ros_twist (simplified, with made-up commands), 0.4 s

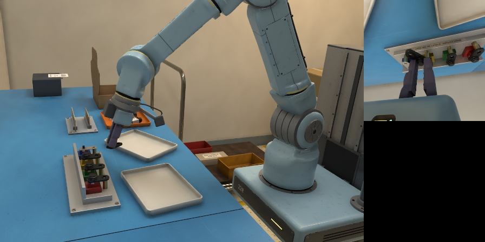R 566 -48 80, 33 1 -94, -1 100 1, 12. Camera 701 733 419, -35 -87 -34, -93 35 5

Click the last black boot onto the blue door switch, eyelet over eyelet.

twist: {linear: {x: 0.132, y: -0.095, z: 0.013}, angular: {x: -0.01, y: -0.01, z: -1.33}}
gripper: {position: 0.009}
